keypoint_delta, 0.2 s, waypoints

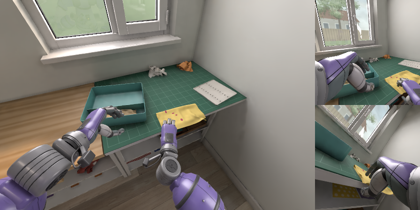R 44 507 335, 8 74 66, 8 -67 74, 40, tips 15 19 124, 21 74 125, 4 75 126, -12 75 121. L -132 344 257, 49 74 45, 18 42 -89, 40, tips 15 -19 124, 21 -74 125, 4 -74 125, -12 -75 121. Base. Head -8 45. Camera 515, 0 71 71, 100 0 0

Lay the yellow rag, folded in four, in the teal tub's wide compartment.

R501499507499504496500498503t500500500m500500500r500500500 L500500500501501496499497504t500500500i501500500m500500500r500500500 E500500
